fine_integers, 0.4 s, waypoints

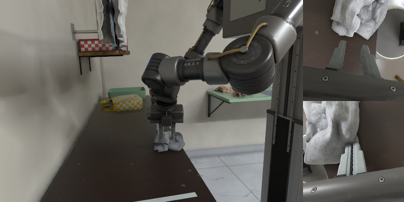R 441 -112 830, 11 52 -85, 98 -20 0, 2. L 442 30 881, -9 -36 -93, -97 23 0, 28. Base. Camera 605 752 1162, -15 -97 -20, -99 16 -4
44134,-11229,82952,-21124,-17195,-6064,209,44189,3032,88071,17465,-22157,3419,2834,0,0,0

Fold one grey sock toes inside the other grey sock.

44159,-11238,82942,-21128,-17202,-6066,296,44061,-267,86092,17363,-22227,3382,4434,15,0,-1
